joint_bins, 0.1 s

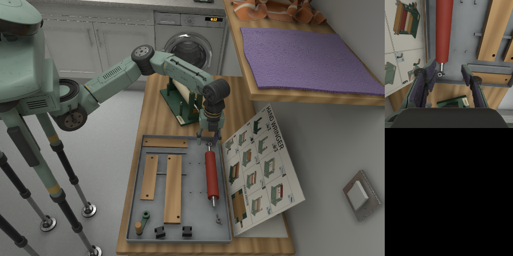R joints -21 109 85 88 -109 -96 36, 715 -228 132, -1 0 -100, -97 25 1, 54. Torso joints 590. Base. Camera 371 -829 890, 29 64 -71, 93 -35 7

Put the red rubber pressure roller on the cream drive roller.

138 125 133 124 131 132 127 115 128 128 128 128
